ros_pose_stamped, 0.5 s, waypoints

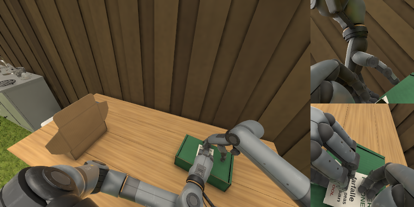R 569 -31 106, -7 -18 -98, 33 92 -20, 61, tips 17 7 124, 27 85 125, 6 85 124, -16 86 121. L 511 -4 114, 76 0 -65, -65 2 -76, 14, tips 17 -30 124, 25 -61 125, 6 -60 123, -14 -58 120. Base. Head 30 36. Camera 124 43 664, 70 41 -59, 51 -86 0
right_pose: {position: {x: 0.5693, y: -0.0314, z: 0.1059}, orientation: {x: -0.173, y: -0.980, z: 0.097, w: 0.018}}
right_gripper: {position: 0.0612}
right_thumb: {thumb_x: 0.0168, thumb_y: 0.0072, thumb_z: 0.1237}
right_index: {index_x: 0.0270, index_y: 0.0845, index_z: 0.1248}
right_middle: {middle_x: 0.0056, middle_y: 0.0854, middle_z: 0.1242}
right_ring: {ring_x: -0.0161, ring_y: 0.0863, ring_z: 0.1207}
left_pose: {position: {x: 0.5106, y: -0.0037, z: 0.1143}, orientation: {x: -0.638, y: 0.648, z: -0.293, w: 0.295}}
left_gripper: {position: 0.0139}
left_thumb: {thumb_x: 0.0172, thumb_y: -0.0299, thumb_z: 0.1236}
left_index: {index_x: 0.0247, index_y: -0.0608, index_z: 0.1246}
left_middle: {middle_x: 0.0056, middle_y: -0.0599, middle_z: 0.1231}
left_ring: {ring_x: -0.0136, ring_y: -0.0580, ring_z: 0.1203}
base: {forward: 0.0000, left: 0.0000, turn_left: 0.000}
head: {pan: 0.530, tilt: 0.627}

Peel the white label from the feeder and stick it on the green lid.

right_pose: {position: {x: 0.5687, y: -0.0317, z: 0.0997}, orientation: {x: -0.173, y: -0.979, z: 0.104, w: 0.022}}
right_gripper: {position: 0.0688}
right_thumb: {thumb_x: 0.0169, thumb_y: 0.0070, thumb_z: 0.1237}
right_index: {index_x: 0.0280, index_y: 0.0935, index_z: 0.1248}
right_middle: {middle_x: 0.0056, middle_y: 0.0914, middle_z: 0.1262}
right_ring: {ring_x: -0.0163, ring_y: 0.0861, ring_z: 0.1207}
left_pose: {position: {x: 0.5072, y: -0.0039, z: 0.1164}, orientation: {x: -0.682, y: 0.689, z: -0.171, w: 0.173}}
left_gripper: {position: 0.0336}
left_thumb: {thumb_x: 0.0166, thumb_y: -0.0167, thumb_z: 0.1223}
left_index: {index_x: 0.0261, index_y: -0.0709, index_z: 0.1247}
left_middle: {middle_x: 0.0056, middle_y: -0.0712, middle_z: 0.1241}
left_ring: {ring_x: -0.0152, ring_y: -0.0717, ring_z: 0.1209}
